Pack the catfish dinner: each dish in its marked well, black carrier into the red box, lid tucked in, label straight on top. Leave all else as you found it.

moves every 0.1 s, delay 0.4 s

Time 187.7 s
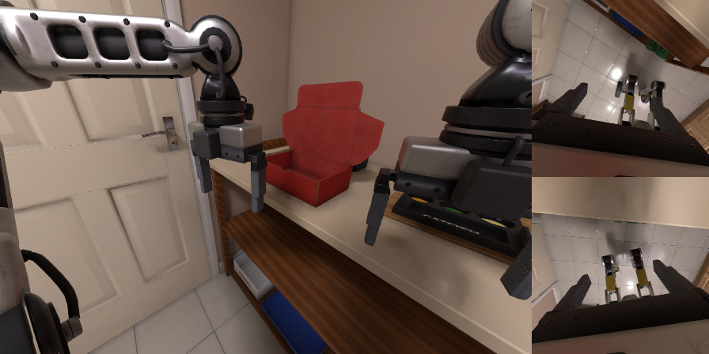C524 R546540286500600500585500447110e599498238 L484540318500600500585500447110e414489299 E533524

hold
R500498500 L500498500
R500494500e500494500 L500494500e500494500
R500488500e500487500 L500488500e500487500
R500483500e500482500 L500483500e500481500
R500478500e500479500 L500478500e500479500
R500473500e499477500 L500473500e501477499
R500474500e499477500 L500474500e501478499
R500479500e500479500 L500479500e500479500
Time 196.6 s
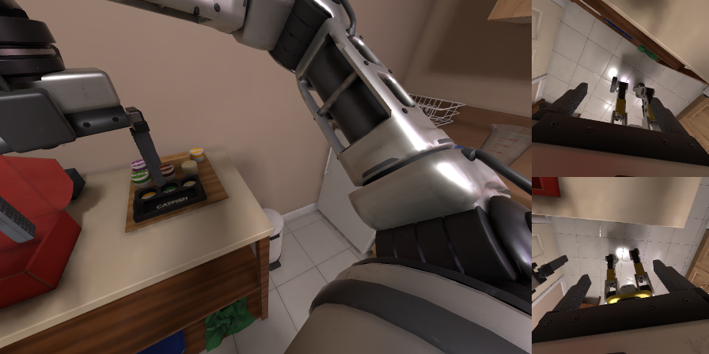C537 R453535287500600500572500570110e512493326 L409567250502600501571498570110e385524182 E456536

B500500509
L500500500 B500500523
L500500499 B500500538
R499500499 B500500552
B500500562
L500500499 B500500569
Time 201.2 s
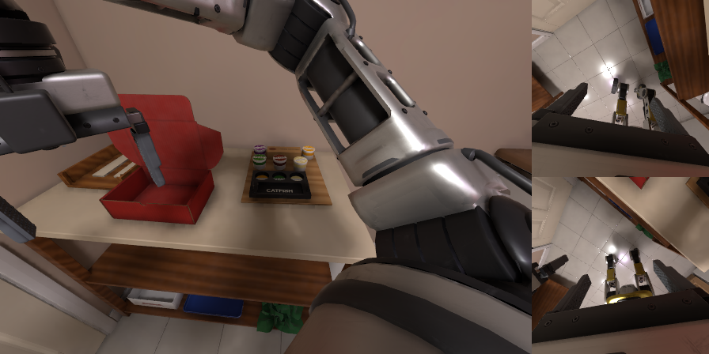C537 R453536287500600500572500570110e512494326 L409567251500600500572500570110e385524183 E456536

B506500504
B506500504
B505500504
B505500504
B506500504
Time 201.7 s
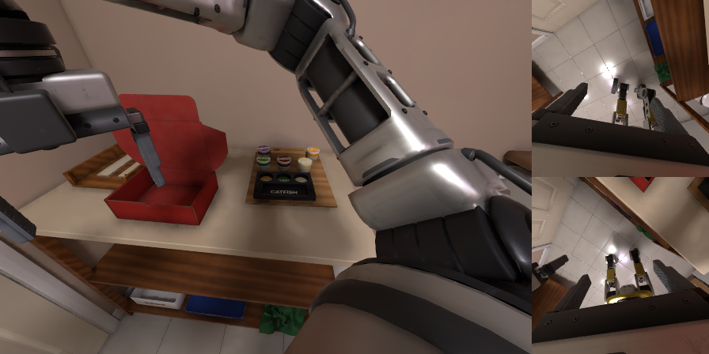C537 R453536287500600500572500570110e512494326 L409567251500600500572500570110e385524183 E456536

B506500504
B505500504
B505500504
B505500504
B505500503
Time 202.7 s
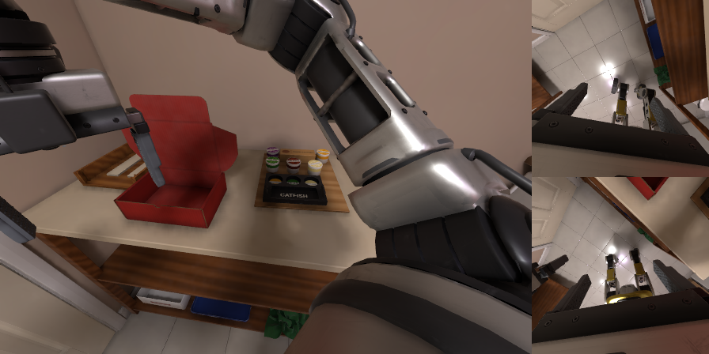C537 R453536287500600500572500570110e512493326 L409567251500600500572500570110e385524183 E456536

B504500502
B504500503
B503500503
B503500502
B503500502
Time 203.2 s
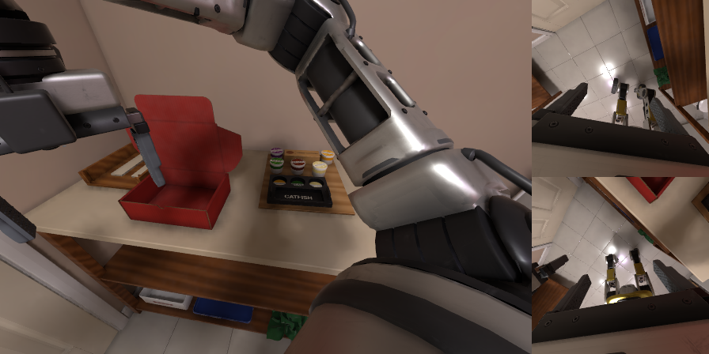C537 R453536287500600500572500570110e512494326 L409567251500600500572500570110e385524183 E456536

B503500502
hold
B501500501
B501500501
hold
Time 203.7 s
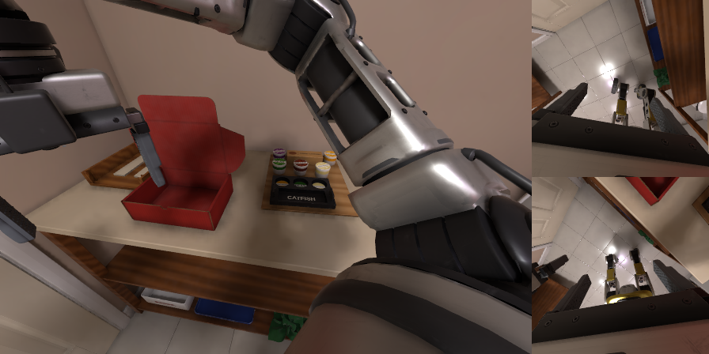C537 R453535287500600500572500570110e512494326 L409567251500600500572500570110e385524183 E456536

B501500500
hold
B501500501
B502500502
B504500503
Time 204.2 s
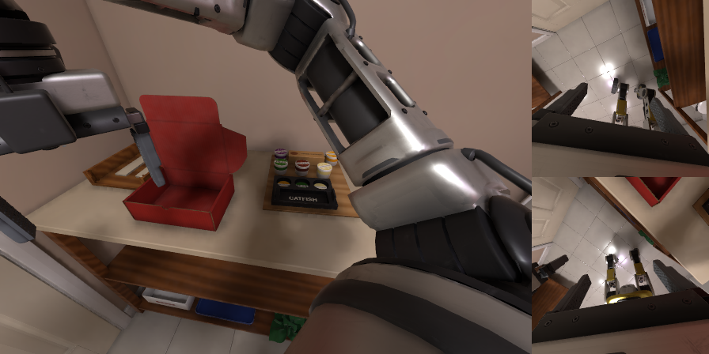C537 R453536287500600500572500570110e512494326 L409567251500600500572500570110e385524183 E456536

B505500504
B507500505
B508500506
B509500506
B510500507
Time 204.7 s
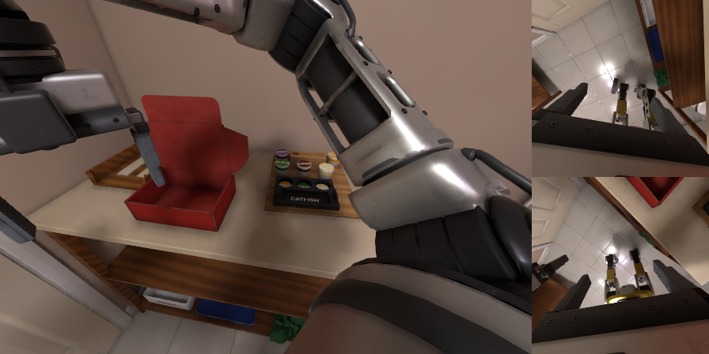C537 R453536287500600500572500570110e512494326 L409567251500600500572500570110e385524183 E456536

B510501507
B510501507
B510500507
B510500507
B509500507
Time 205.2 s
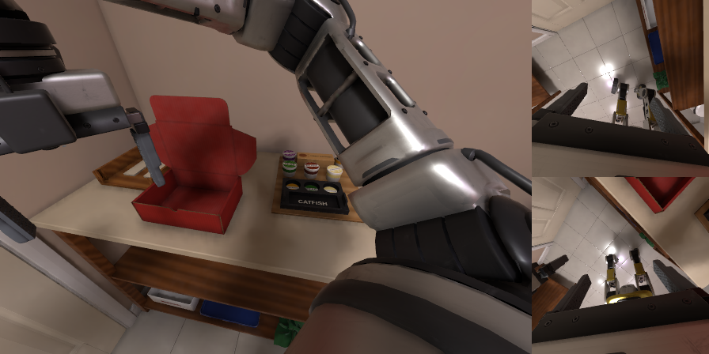C537 R453536287500600500572500570110e513494326 L409567251500600500572500570110e385524183 E456536

B508500506
B507500505
B506500504
B504500503
B503500502
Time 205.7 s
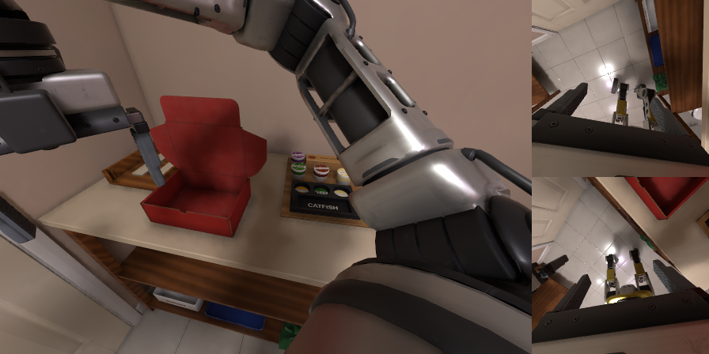C537 R453536287500600500572500570110e513493326 L409567251500600500572500570110e385524183 E456536

B502500502
B510500507
B524500517
B536501526
L497502501 B539501528
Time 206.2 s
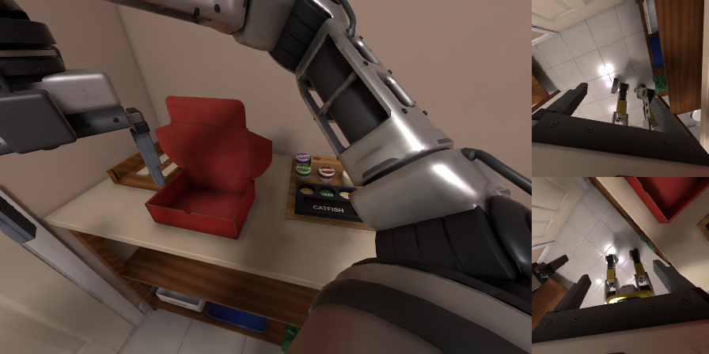C537 R453536287500600500572500570110e512494326 L409567251500600500572500570110e385524183 E456536

B530501522
L501499499 B514500510
hold
hold
hold
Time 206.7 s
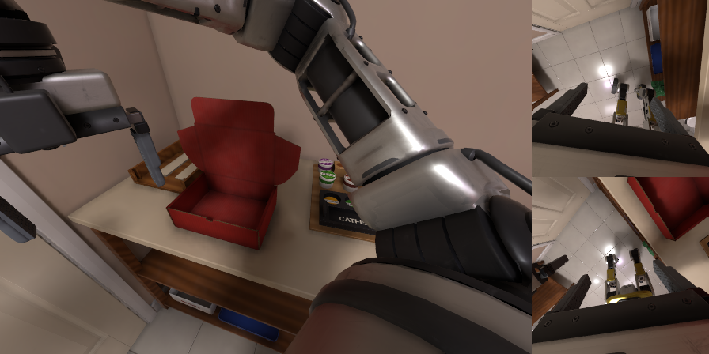C537 R453536287500600500572500569110e515493324 L409568250500600500572500570110e386524182 E456536

hold
hold
hold
hold
hold
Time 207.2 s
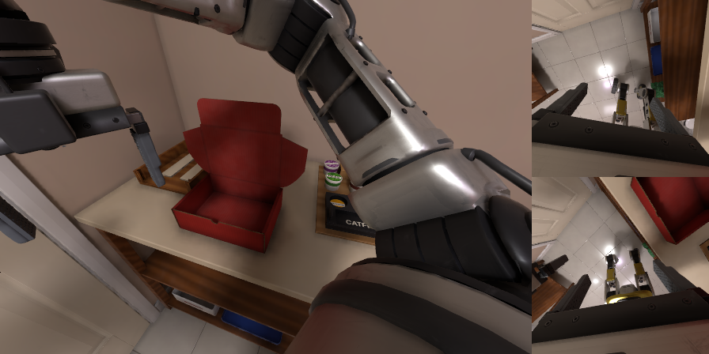C537 R453536287500600500572500570110e512494326 L409567250500600500572500570110e385524183 E456536

R522507510500510500497
R544514521501520501494
R555517526501524502500
R554517525501525501497e561512515
R552517524500525500500e562514510
R553517525500524500497e563519505
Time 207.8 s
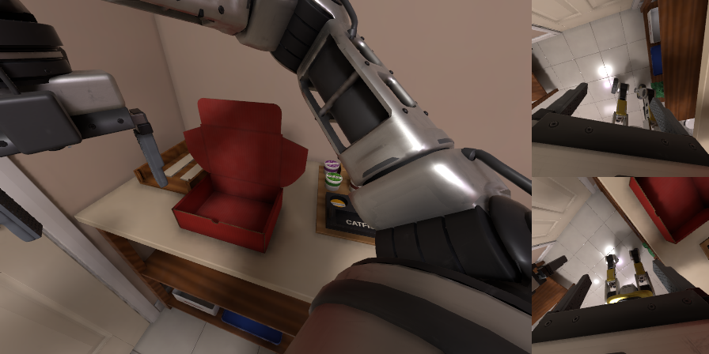C537 R457537288500600500576500566107e516494328 L409567251500600500572500570110e385524183 E456536

R554517526501524501500
R553517525501525501497
R553516525501525500500
R553517525501524500497
R553517525501524500500
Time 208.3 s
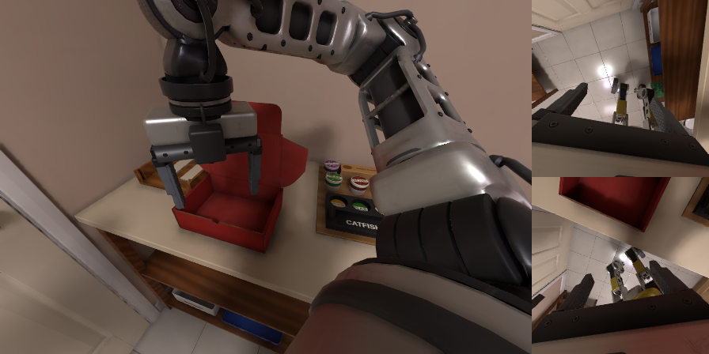C537 R485546302498600502597502526098e549502336 L409567251500600500572500570110e385524183 E456536

R553517526501524500497
R552516528501524501500
R551516529501525501497
R549516531501525500500
R548516533501524500500e525517458
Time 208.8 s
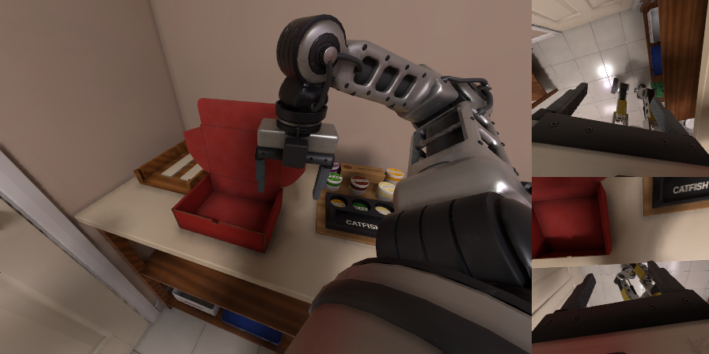C537 R513555315497600504598504480092e582523328 L409567250500600500572500570110e385524183 E456536

R547515536501524500500e522500460
R546514539501523500496e519486465
R543514542501523500500e514478474
R541513544501523500500e507478487
R539512547502522500500
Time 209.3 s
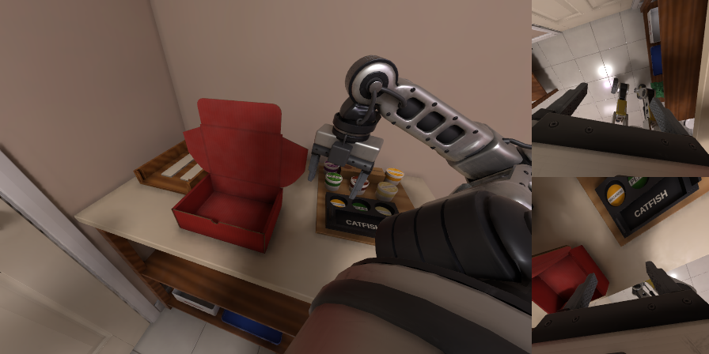C537 R540564331497600506579506439086e602542306 L409567250500600500572500570110e385524183 E456536

R537513548502522500497
R536513550502522501500
R535513551501522501500
R534512552501522501500e489499526
R534512552501523500497e485500529
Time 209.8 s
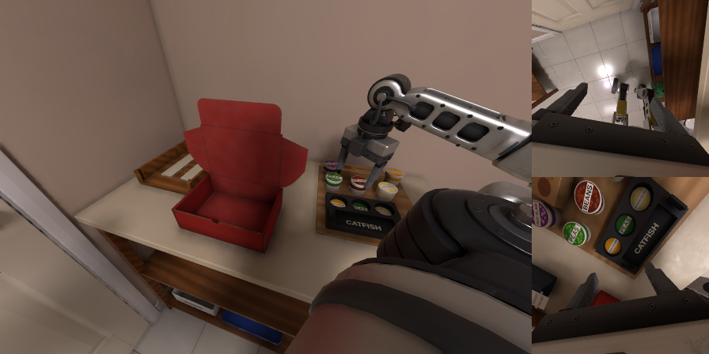C537 R562572352499600508547507412082e608534295 L409567250500600500572500570110e385524183 E456536

R534513552502523500500e481499532
R533513550502522500500e477499535
R529511544501519500500
R524509538501515500500
R520508533501513500500
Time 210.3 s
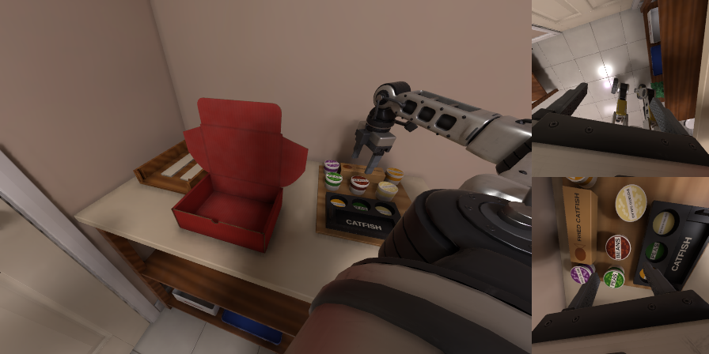C537 R581578378500600509507509401076e603532306 L409567250500600500572500570110e385524183 E456536

R512505521501509500497
R504502510
hold
hold
hold
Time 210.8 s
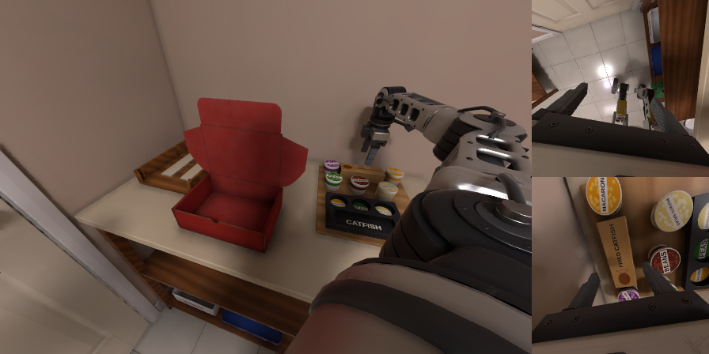C537 R596584400503600509473509404076e589532323 L409567251500600500572500570110e385524183 E456536

R499500500
hold
hold
hold
R500511496500498500500
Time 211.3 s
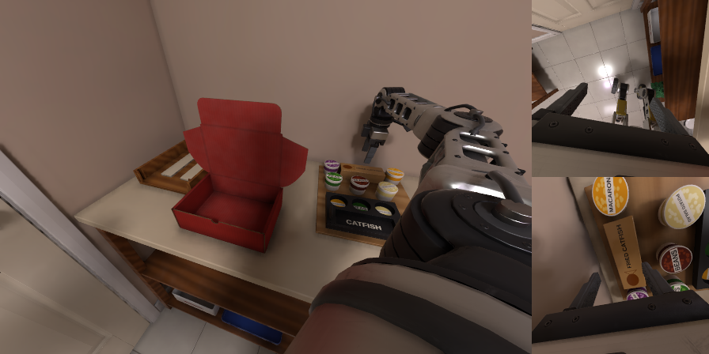C537 R597584402503599510470510405073e586532325 L409567250500600500572500570110e385524183 E456536

R499523492500497500500
R500527492500497500500
R500526496
R500526498
R499524500500500500497
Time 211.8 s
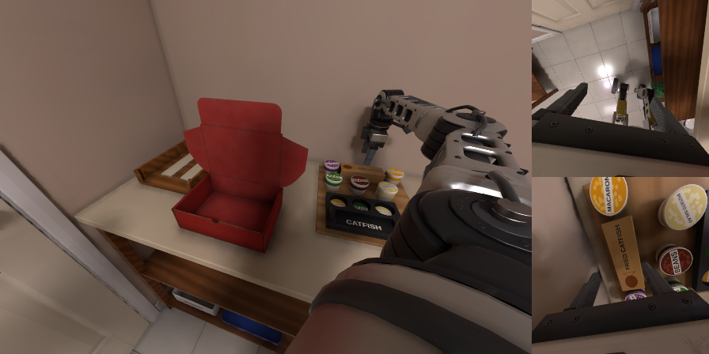C537 R597588401503599510472510404073e587532325 L409567251500600500572500570110e385524183 E456536

R500514500
R500504500501500500497
hold
R500500500500500500497
hold
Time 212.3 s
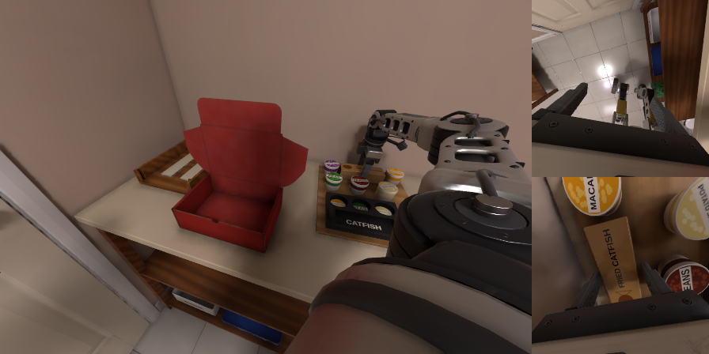C537 R597601399503599510474510404070e589534323 L409567251500600500572500570110e385524183 E456536

R500500500500500500497
hold
R500500500500500500497
hold
R500500500500500500497
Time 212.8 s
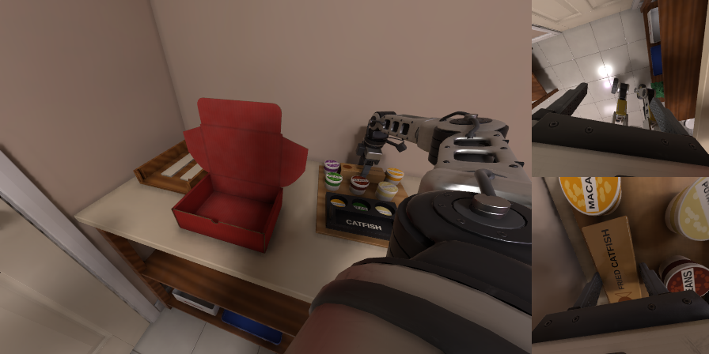C537 R597602399503599510474511404064e589534323 L409567250500600500572500570110e385524183 E456536

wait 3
R500482500
R500465500
R500458498
R498462495
R493475482
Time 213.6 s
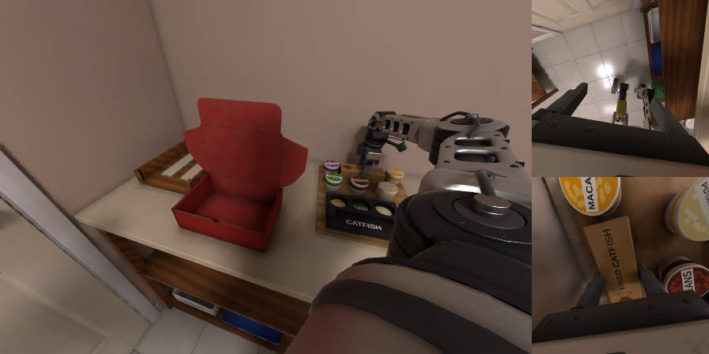C537 R597601399503599510474511404059e589534323 L409567251500600500572500570110e385524183 E456536

R488487468500499500500e526500469 Le500500501
R484496457e530502462
R481501453e527502460
R481502451e522501461
R481502451499499501500e519501462
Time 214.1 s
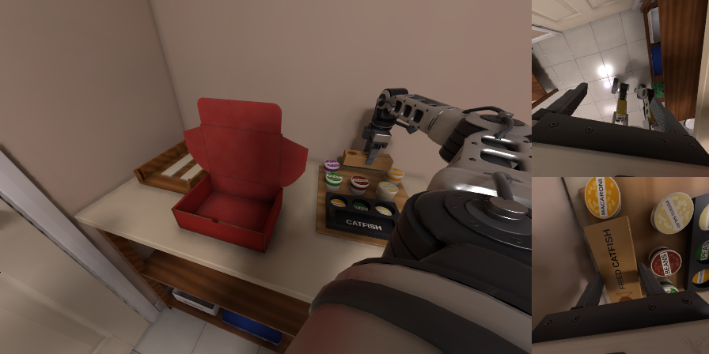C537 R596584396503599510474511404059e594531318 L409567250500600500572500570110e385524183 E456536

R481502451e515501463
R481502451e513500464
R481502451499499500500e509502465
R481502451
R481502451499499501500
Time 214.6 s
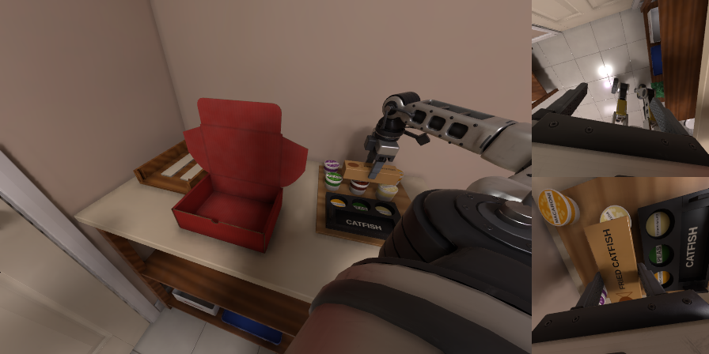C537 R587583372503599511475511404059e607532297 L409567250500600500572500570110e385524183 E456536

R483502454
R489501471
R495501489
hold
hold
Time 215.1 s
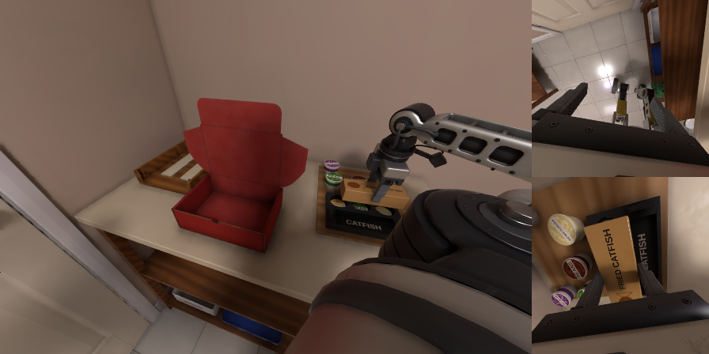C537 R577584346503599511477511403059e612532278 L409567251500600500572500570110e385524183 E456536

R499509497500501500500e501504500
R498519495500503500500e501504498
R498524497e500504498 Le500501501
R499523499e500502500
R500520500e499502502
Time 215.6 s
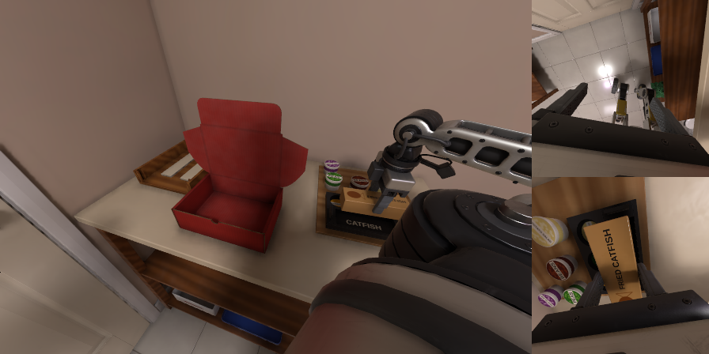C537 R574585338502599510477511403059e613532273 L409567250500600500572500570110e385524183 E456536

R500515499
R500512500
R500510500
R500506500
R500502499500500500512
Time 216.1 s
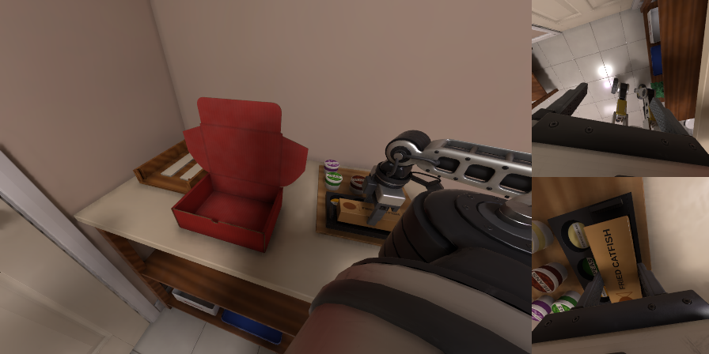C537 R574596337503599510474510404059e613533272 L409567251500600500572500570110e385524183 E456536

hold
hold
R500500500
hold
hold
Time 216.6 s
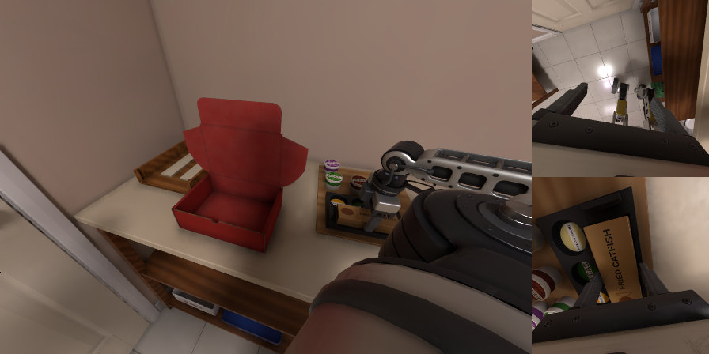C537 R574600337503599510474511404064e613534273 L409567250500600500572500570110e385524183 E456536

R500483501
R502468503501502500500e500498497
R509468509502510501500e500500498
R516478518504520502500e500502501
R524488527505530503500e500503505
R529494532506537503500e499506510
R532497535507539503500
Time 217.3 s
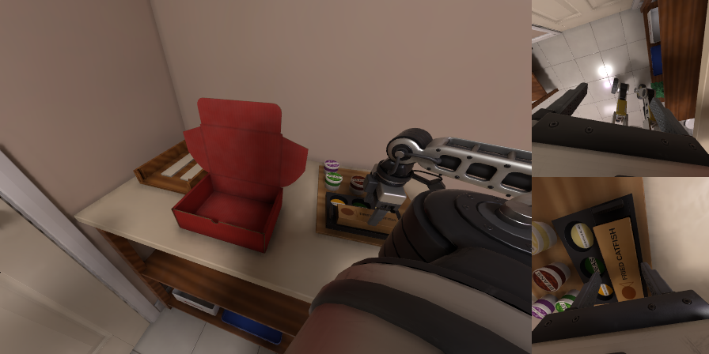C537 R574592338503599511472512405071e613533272 L409567251500600500572500570110e385524183 E456536

R533498535508539503503
R533498534508540503500e498502516
R532497535508540503500e497504519
R533497535507539503500e496503522
R533497534507539503500e494502526
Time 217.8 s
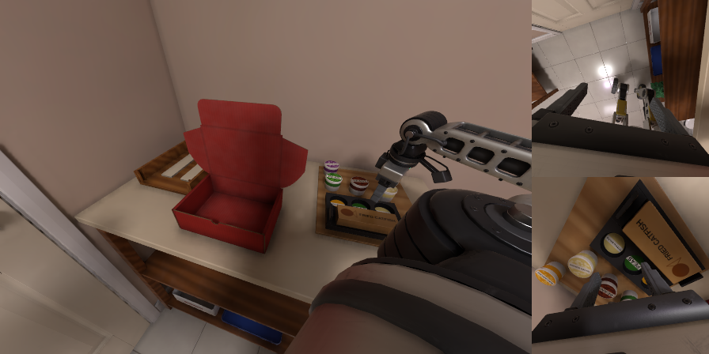C537 R589587354506598519422517440071e612536276 L409568250500600500572500570110e385524183 E456536

R533497533507540503500e493502525
R533497534508540503500e491499529
R533498533508539503500e489498532
R533498533507539502500e485498535
R533497533507540502500
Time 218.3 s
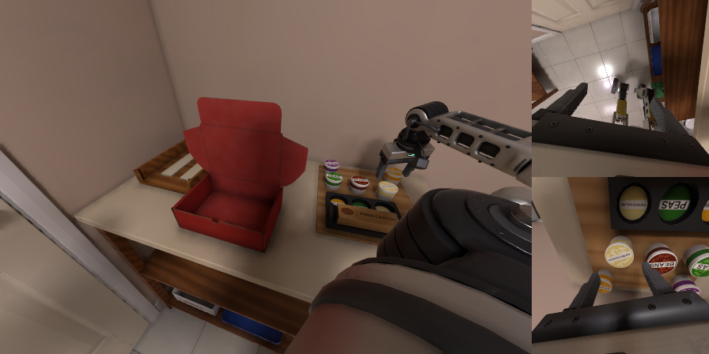C537 R606585372516596523402514511074e610536287 L409567251500600500572500570110e385524183 E456536

R530497531507537502500
R518498519505523501500
R507500507
hold
R500500500
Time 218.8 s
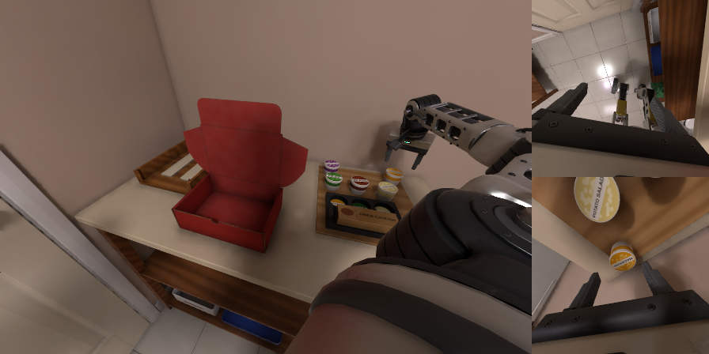C537 R624584390527594519435503576074e603535305 L409567251500600500572500570110e385524183 E456536

R499502500500500500500
R499512499
R499523499
R500528499
R499527500
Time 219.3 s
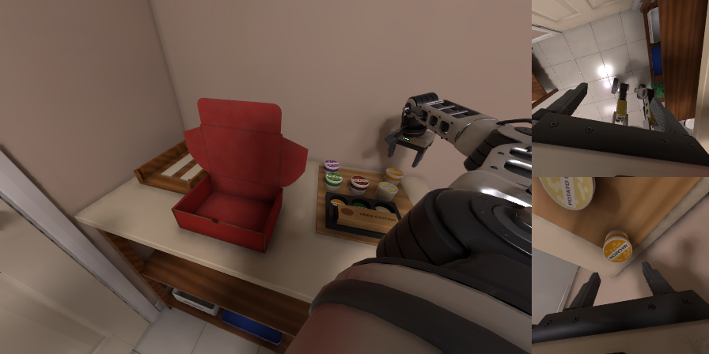C537 R627584393529594518446500584074e599534312 L409567250500600500572500570110e385524183 E456536

R499525500
R500523500500500500497
R501514500
R500505500500500500497
hold
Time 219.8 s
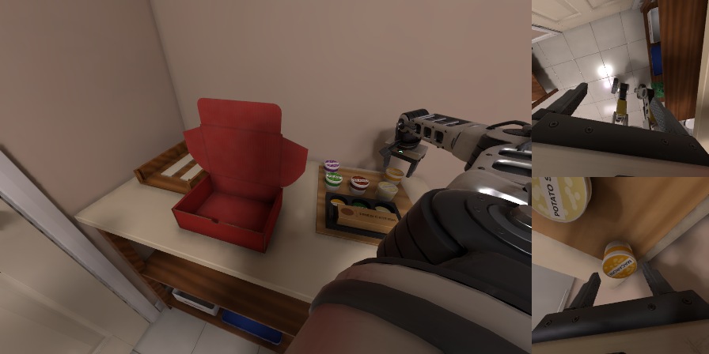C537 R627596393529594518446500584074e599534312 L409567251500600500572500570110e385524183 E456536

R499500500500500500497
R500500500
R500500500500500500497
hold
R500499500500500500497
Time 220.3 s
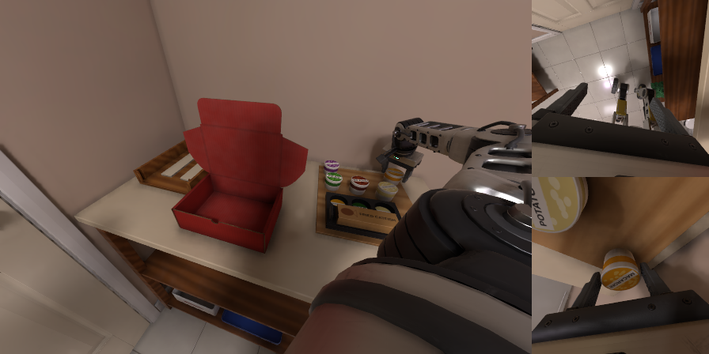C537 R627601393529594518446500584065e598535313 L409567251500600500572500570110e385524183 E456536

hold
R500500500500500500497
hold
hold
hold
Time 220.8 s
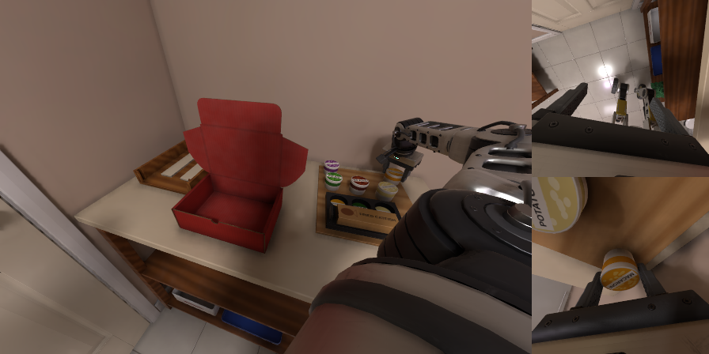C537 R627601393529594518446500584059e598535313 L409567250500600500572500570110e385524183 E456536

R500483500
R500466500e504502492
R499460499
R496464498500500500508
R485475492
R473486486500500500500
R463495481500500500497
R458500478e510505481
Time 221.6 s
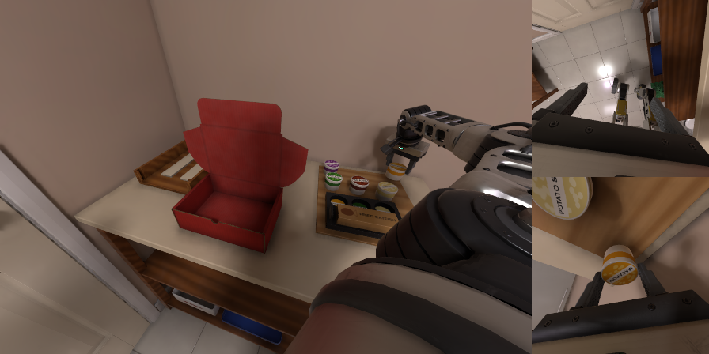C537 R626590393529594519446500584060e599535311 L409567251500600500572500570110e385524183 E456536

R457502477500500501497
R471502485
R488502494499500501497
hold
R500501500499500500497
